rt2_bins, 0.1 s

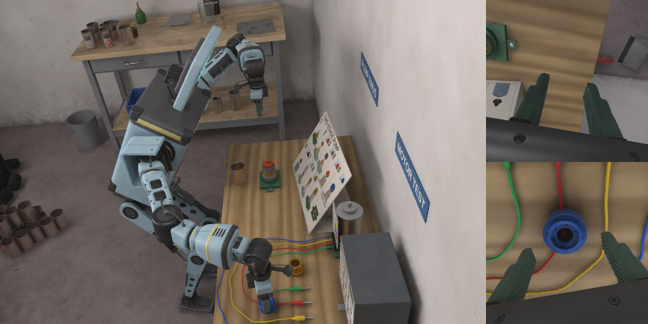R 523 -631 56, -1 0 -100, 33 -95 -1, 76. L 406 193 231, 1 0 -100, -6 100 0, 40. Base. Camera 744 -1455 1256, -21 77 -61, 98 17 -12

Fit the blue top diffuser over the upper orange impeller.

0 129 128 126 128 128 128 79 128 128 128 128 128 128 161 128 128 128
